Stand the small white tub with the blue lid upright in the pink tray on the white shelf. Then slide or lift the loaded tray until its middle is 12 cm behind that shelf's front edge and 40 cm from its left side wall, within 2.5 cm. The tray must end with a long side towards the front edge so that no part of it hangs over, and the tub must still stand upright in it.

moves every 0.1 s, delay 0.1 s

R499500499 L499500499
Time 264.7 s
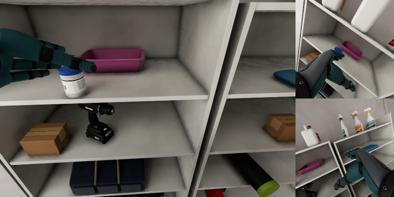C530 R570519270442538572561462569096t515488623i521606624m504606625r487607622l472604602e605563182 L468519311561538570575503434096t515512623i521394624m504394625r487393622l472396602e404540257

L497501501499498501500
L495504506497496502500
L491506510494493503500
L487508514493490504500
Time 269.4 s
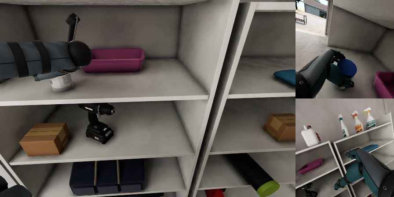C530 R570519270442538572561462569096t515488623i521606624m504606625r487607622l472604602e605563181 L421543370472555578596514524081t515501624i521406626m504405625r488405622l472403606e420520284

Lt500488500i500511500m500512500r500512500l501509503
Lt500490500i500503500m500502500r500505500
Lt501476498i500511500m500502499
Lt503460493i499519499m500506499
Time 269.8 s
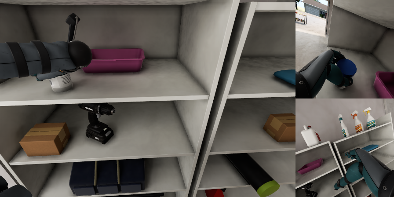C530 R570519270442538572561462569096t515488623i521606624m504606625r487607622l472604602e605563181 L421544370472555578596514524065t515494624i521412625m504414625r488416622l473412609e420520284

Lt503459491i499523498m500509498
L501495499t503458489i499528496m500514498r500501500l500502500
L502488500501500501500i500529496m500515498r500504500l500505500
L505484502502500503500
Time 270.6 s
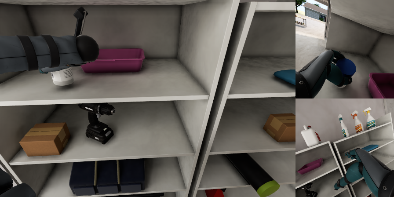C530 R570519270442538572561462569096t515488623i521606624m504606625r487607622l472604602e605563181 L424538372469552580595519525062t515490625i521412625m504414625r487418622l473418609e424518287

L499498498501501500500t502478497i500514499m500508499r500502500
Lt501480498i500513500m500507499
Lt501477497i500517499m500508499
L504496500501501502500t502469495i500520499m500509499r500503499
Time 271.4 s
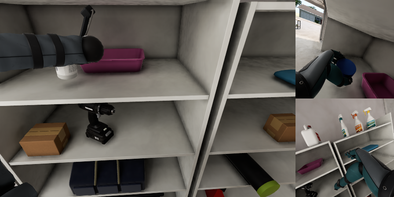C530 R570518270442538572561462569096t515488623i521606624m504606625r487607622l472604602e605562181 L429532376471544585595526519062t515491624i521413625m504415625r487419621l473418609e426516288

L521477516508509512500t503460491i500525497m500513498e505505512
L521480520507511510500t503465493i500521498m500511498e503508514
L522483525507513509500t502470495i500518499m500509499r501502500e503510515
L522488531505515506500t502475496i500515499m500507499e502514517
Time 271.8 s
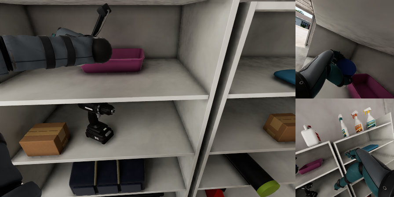C530 R570518270442538572561462569096t515488623i521606624m504606625r487607622l472604602e605563181 L438523386478531593591540508062t515491624i521413625m504415625r487419621l473419609e428518292

L522494536503517503500t501478497i500514499r500501500
L521498539501518501500t501479498i500513499r500501500
L521499540501518500500t501476497i500516499
L521500540500517499500t502470496i500519499m501509499r500502500
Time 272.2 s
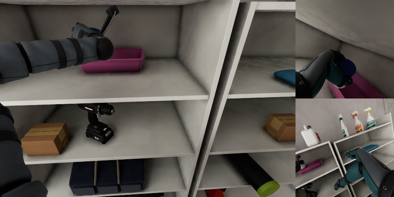C530 R570518270442538572561462569096t515488623i521606624m504606625r487607622l472604602e605562181 L448521403501527596589544487063t515492624i521413625m504415625r487419621l473419609e430523299

L520502541498517499500t503463493i499522498m501510499r500503500
L516507537494515497500t504460491i499523497m500511498
L509515530490510495500t504459491i499524497m500512498
L504519521487506494500r501503500
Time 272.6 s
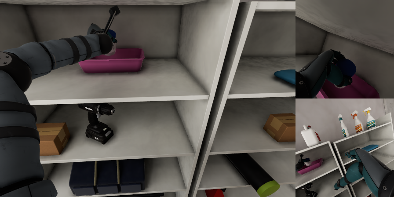C530 R570518270442538572561462569096t515488623i521606624m504606625r487607622l472604602e604562180 L456524421523533591585539464062t514491624i521414625m504415625r487419622l473419609e437525306

L500520514486503494500t504461491i500523497m500511498
L498518508487501494500t504464493i500522498
L497517506488500495500t503468494i500519498m500509498
L498515504490500496500t503471496i500517499m501509499r500502500
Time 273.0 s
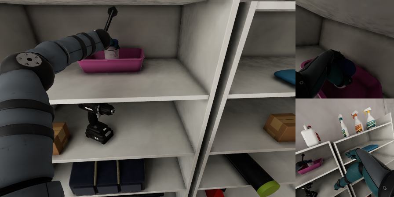C530 R569518270442538572561462569096t515488623i521606624m504606625r487607622l472604602e604562180 L456534428531548582586523455062t515491624i521414625m504416625r488419622l473419609e445527311

L499514503492500497500t502473496i500516499m501508499
L499512501495500498500t502475497i500515499m500507499
L499510499498500499500i499516499r500501500
L499506497t502473497i499517499m500508499r500502500
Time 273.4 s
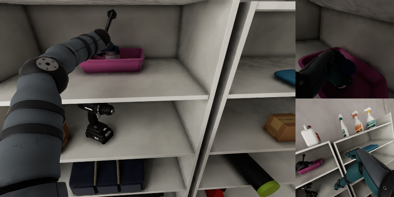C530 R569518270442538572561462569096t515488623i521606624m504606625r487607622l472604602e604562180 L456541430533555577587514452062t515492624i521414625m504415625r488419622l473419609e449530315

L500502496t502469495i499519499m500509499
Lt503464493i500522498m500510498r500503499
Lt503459491i500525497m500512498r500504499
Lt503457489i500526496
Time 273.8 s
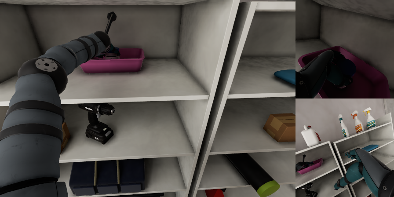C530 R569518270442538572561462569096t515488623i521606624m504606625r487607622l472604602e604562180 L456542430533555577587514452062t516491624i521413625m504415625r487419622l473419609e449530315

L500500498t501478497i499513499m500506499r500502500
Lt499500500i499500500m500500501r500500501
L500499497500500500500t499502500i500499500m500499500r500499500l500499500
Lt499502500i500499500m500498500r500498500l500498500
Lt500501500i500498500m500498499r500497500l500497500
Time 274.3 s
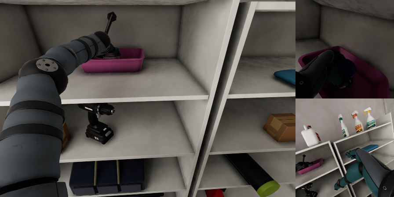C530 R569518270442538572561462569096t515488623i521606624m504606625r487607622l472604602e604562181 L456543430533555576587514452066t516494624i521411625m504414625r487418622l473418609e449530315

Lt500502500i500497500m500497500r500496500l500497500
Lt500509500i500491500m500492500r500488500l500491499
Lt499512500i500490501m500488500r500485500l500487497
Li500492500
Lt499504500i500498500r500493500l500493497
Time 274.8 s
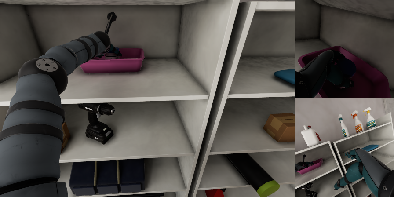C530 R569518270442538572561462569096t515488623i521606624m504606625r487607622l472604602e604562181 L456543430533555576587514452087t515504624i521400626m504404625r487404622l472406607e449530315

hold
Li500496498
L499497495501501501500i501494497
L497494491502502504500i501493497
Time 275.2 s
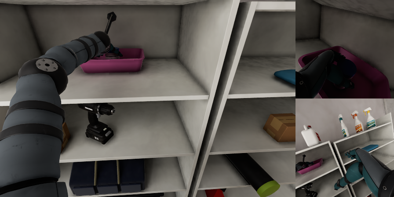C530 R569518270442538572561462569096t515488623i521606624m504606625r487607622l472604602e604562180 L455542429533555576587514452089t515506624i521403627m504401625r487400622l472401605e449530315

L494489486504503507500i501495498
L491486482506504510500i500496498e478491485
L490485480507506512500i500497499
L491485479506507513500
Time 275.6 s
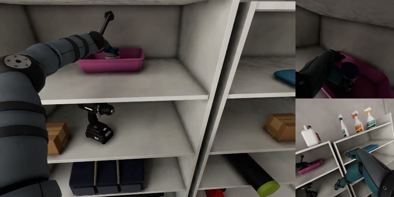C530 R569518270442538572561462569096t515488623i521606624m504606625r487607622l472604602e604562180 L452538424530554579581528449090t515506624i521402626m504401625r487400622l472401605e441527310

L494486481504508515500
L496488483503508516500
L498490484501508516500
L498491485500508515500
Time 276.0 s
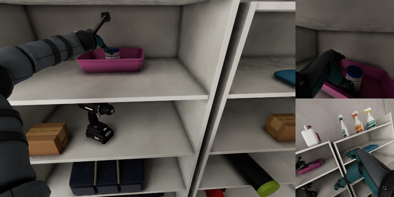C530 R570518270442538572561462569096t515488623i521606624m504606625r487607622l472604602e605562181 L450532417527556578566548442090t515506624i521402627m504401625r487400622l472401605e430528303

L499491487499508515500
L500492488498508516500
L501493488498508516500e500487490
L501495488498508515500
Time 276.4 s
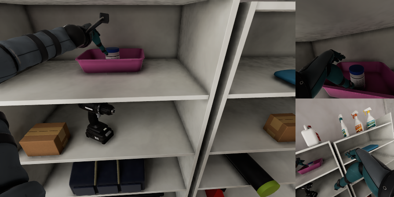C530 R570518270442538572561462569096t515488623i521606624m504606625r487607622l472604602e605562181 L450529412522564574545560434090t515506624i521402627m504401625r487400622l472401605e427526298

L501495489498508516500
L501497489497508516500
L501500490497508515500
L501503491498507514500
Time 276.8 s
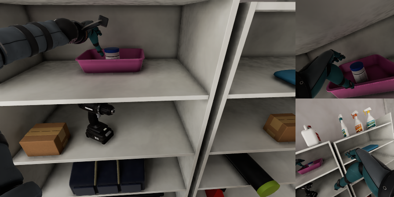C530 R570519270442538572561462569096t515488623i521606624m504606625r487607622l472604602e605563181 L450529408515571569521565427090t515506624i521402627m504401625r487400622l472401605e427521294

L501506492498507513500
L501510494498506512500
L501513496499505510500
L501516497499504508500
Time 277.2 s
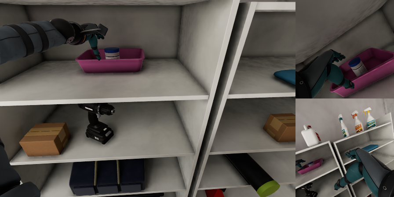C530 R570519270442538572561462569096t515488623i521606624m504606625r487607622l472604602e605563181 L450532405507575565502565424090t515506624i521402627m504401625r487400622l472401605e426520292

L501513497499503505500
hold
L500500498500500501500
hold
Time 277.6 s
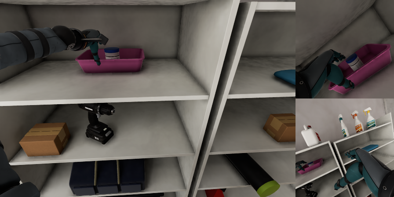C530 R570519270442538572561462569096t515488623i521606624m504606625r487607622l472604602e605563181 L450537405505577564495564424090t515506624i521402627m504401625r487400622l472401605e425521292

hold
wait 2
L500498497
hold
hold
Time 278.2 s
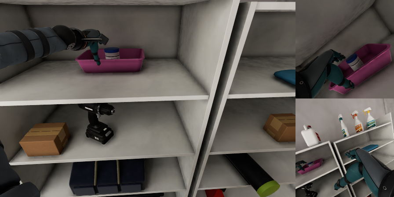C530 R570519270442538572561462569096t515488623i521606624m504606625r487607622l472604602e605563181 L450537405504577564495564424090t515506624i521402627m504401625r487400622l472401605e425521292

hold
L500509500t500495500i500500499m500506500r500504500l500504502
L500518502t500489500i500505499m500512500r500510500l500509504e500506505
L500522504t500489500i500505499m500512500r500511500l500510504
L499522504t500489500i500504498m500512500r500511500l500511502
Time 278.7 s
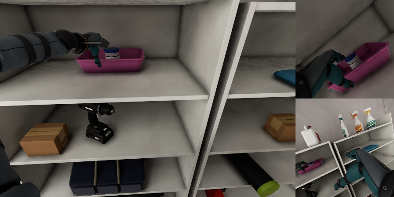C530 R570518270442538572561462569096t515488623i521606624m504606625r487607622l472604602e605562181 L450541406504577564495564424081t515501625i521404627m504406625r487404622l472404607e424522293

L500518503t500489500i500506499m500512500r500511500l500511501
L500513501t500489500i500510500m500512500r500511500l500511500
L500506499t500490500i500512500m500512500r500512500l500511500
Lt500491500i500511500m500512500r500512500l500511500
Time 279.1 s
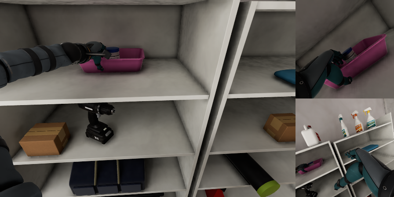C530 R570518270442538572561462569096t515488623i521606624m504606625r487607622l472604602e605562181 L450549408504577564495564424055t515487625i521413626m504421625r487418622l472419609e422528295

Lt500491500i500511500m500505500r500511500l500504500
Lt500491500i500512500m500505500r500506499l500505500
Lt501497499i500503500r500504500
Lt502483495i500509498m500507498
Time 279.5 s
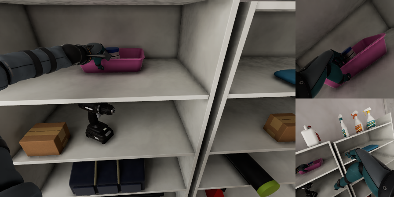C530 R570518270442538572561462569096t515488623i521606624m504606625r487607622l472604602e605562181 L450549408504577564495564424032t515477625i521427626m504431625r487432622l472428609e422528296

Lt500498500i500504500m500501500
Lt500496500i500505500m501500500r500504500l500504500
Lt499505502m500502501r500505500l500505500
Lt500499501i500505500m500504501r500506500l500506500
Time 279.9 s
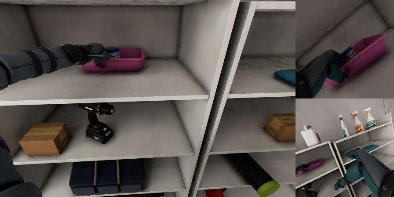C530 R570518270442538572561462569096t515488623i521606624m504606625r487607622l472604602e605562181 L450549408504577564495564424020t515469624i521434625m504435625r487434622l472432609e422528296

Lt500498501i500505500m500504500r500506500l501506500
Lt500496500i500505500m500505500r500506500l501506500
Lt500495500i500505500m500506500r500506499l500506500
Lt500495500i500505500r500506499l500506500
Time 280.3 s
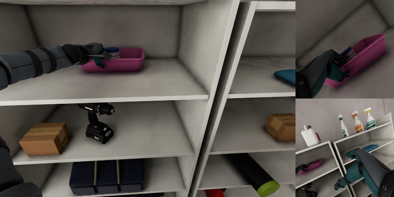C530 R570518270442538572561462569096t515488623i521606624m504606625r487607622l472604602e605562181 L450549408504577564495564424014t515468625i521439625m504439625r487441622l473439610e422528296

Lt500496500i500505500m500505500r500506500l500506500
Li500506500m500506500
Lt499500500i500506500m500506500l500501499
Lt500496499i500502499m500501499r501503500l501502499
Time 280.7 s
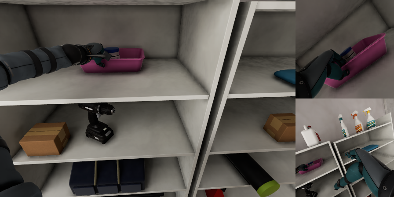C530 R570518270442538572561462569096t515488623i521606624m504606625r487607622l472604602e605562181 L450549408504577564495564424005t515465625i521444626m504446626r487448622l472445610e422528296

Lt501487496i500506497m500501498
Lt502480492i499510495m500502497l500501500
Lt502479492i499510496m500504498r500503498
L500499495r500505497l501502499
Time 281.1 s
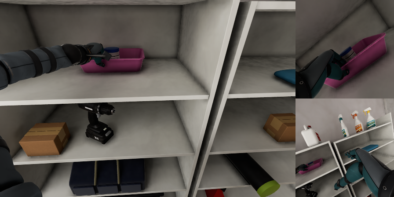C530 R570518270442538572561462569096t515488623i521606624m504606625r487607622l472604602e605562181 L450549408504577564495564423001t516463624i521445625m504447625r488449623l472446609e422528295

L499498489m501504498
L497498483501501500500
L496498476501503500500i500511496l500501500
L496498470500503499500
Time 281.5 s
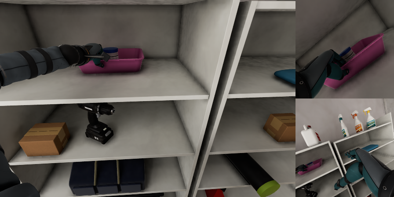C530 R570518270442538572561462569096t515488623i521606624m504606625r487607622l472604602e604562180 L450549404504577564494564423000t516462624i521445625m504448624r487450622l473446609e420528292

L496498465500503500500
L495498461501504500500
L495498459501505500500
L495498459500504500500m500503499r501501500l500501500
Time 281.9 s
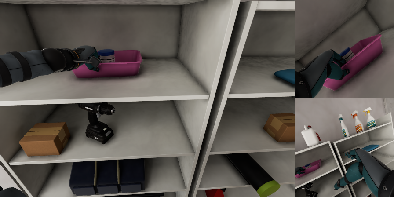C530 R570518270442538572561462569096t515488623i521606624m504606625r487607622l472604602e605562181 L448549390508577564490564424001t516462624i522445626m504448624r487452621l472447609e414526279

L495498462500504500500
L496499466500504500500
L497499470500503500500
L497498475500503500500
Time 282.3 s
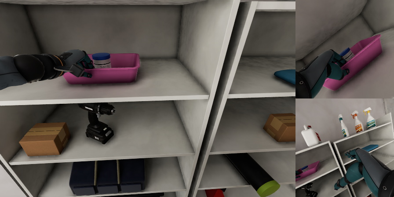C530 R570518270442538572561462569096t515488623i521606624m504606625r487607622l472604602e605562181 L446549374512577563486564425001t516462624i522445626m504449624r488452621l472448609e411524264

L497498479
L498499484501502500500
hold
Lt500481493i498513495m500502499r500502499l500501500
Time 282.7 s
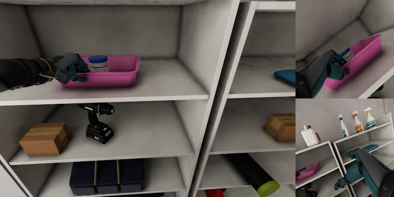C530 R570518270442538572561462569096t515488623i521606624m504606625r487607622l472604602e605562181 L445549366514577563484564425001t516462624i522445626m504449624r488452621l472448609e412521255

L500498499500500500500
hold
hold
L499498493501499500500
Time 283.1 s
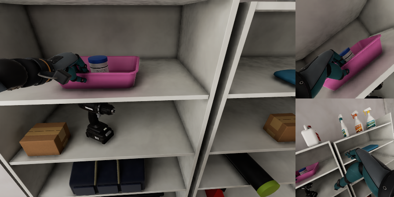C530 R570518270442538572561462569096t515488623i521606624m504606625r487607622l472604602e605562182 L445549366514577562483564425000t516462624i520445625m504449624r487452621l472449609e413520255

L498499487501498500500e490515490
L498499483501498500500e487521488
L498498483501498500500e488523489
L498498485501498500500e491521491
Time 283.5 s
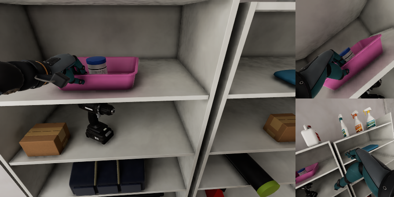C530 R570519270442538572561462569096t515488623i521606624m504606625r487607622l472604602e605563181 L445550362513577563485564425000t516462624i520445625m504448625r487451621l472449609e410525251

L500499488500498500500e493516494
L500499493
hold
hold
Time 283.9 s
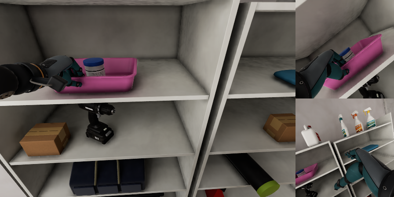C530 R570519270442538572561462569096t515488623i521606624m504606625r487607622l472604602e605563181 L445550357511577563487564424000t516462624i520445625m504448625r487451621l472449609e408531248

L499498498t500490497i500506498m500501500r500501500
L499497498t500501500i500501500m500501500r500500501e497507502
L499496498i500499500m500499500r500499500l500499500e495511502
L500496497t500501500i500498500m500498500r500498499l500498500e496509501
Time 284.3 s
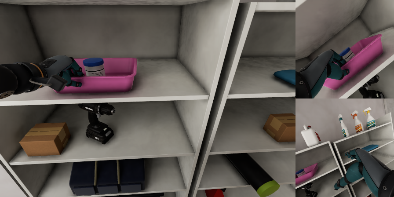C530 R570519270442538572561462569096t515488623i521606624m504606625r487607622l472604602e605563181 L444550357511577562487563424002t516463625i521444626m504448625r487451622l472449609e407532248

L500496497501501500500t500501500i500498500m500497500r500497499l500497500e498505501
L500496498t500502500i500497500m500497500r500497500l500496500e498505502
L500495498t500507500i500492500m500490500r501492499l500490500e498505502
L500495498t499512500i500487500m500486500r500480501l499484500e498504501
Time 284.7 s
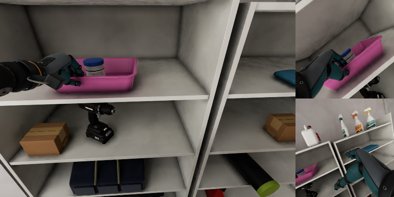C530 R570518270442538572561462569096t515488623i521606624m504606625r487607622l472604602e605563182 L444548357511577563487564424007t516465625i521442626m504445625r487448621l472446609e406535249

L500492497500501500500t499515500i500484500m500483501r500482500l499483501e499502501
L499488496500502500500i500489500m500487501r500488500e499503500
L496477492500504500500m500492500r500491500l501490500e497509502
L493468487500507500500r500494500e492522506
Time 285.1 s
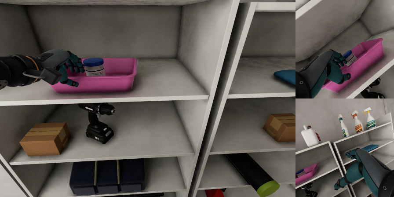C530 R570518270442538572561462569096t515488623i521606624m504606625r487607622l472604602e605563182 L444544356512577563485564425037t515479625i521426626m504428626r487430621l471428610e406536249

L484472478500512500500l501496499e489541512
L476481472500516500500e490552516
L474488472500517500500e495541515
L476491474500515500500
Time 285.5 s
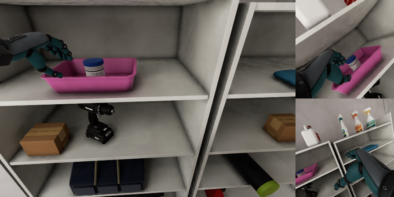C530 R570519270442538572561462569096t515488623i521606624m504606625r487607622l472604602e605563181 L438533348523577560473564428042t515482625i521425626m504425625r487424621l473422609e402552253

L479493477500513500500
L483494480500511501500
L486496485500508501500
L489496489500506500500
